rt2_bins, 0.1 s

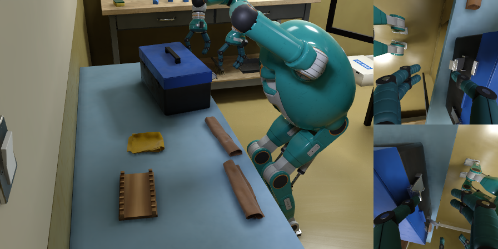R 395 -275 148, 13 36 -92, -98 -12 -19, 60, tips 0 -40 145, 12 38 147, -12 37 147. L 312 -57 155, 24 4 -97, 96 12 25, 60, tips 0 39 146, 12 -38 147, -12 -38 147. Base. Camera 874 1449 788, -21 -84 -51, -97 24 0

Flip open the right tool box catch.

0 126 128 128 128 128 128 134 128 128 128 128 128 128 128 128 128 128 128 128 128 128 128 133 128 128 128 128 128 128 128 128 128 128 128 128
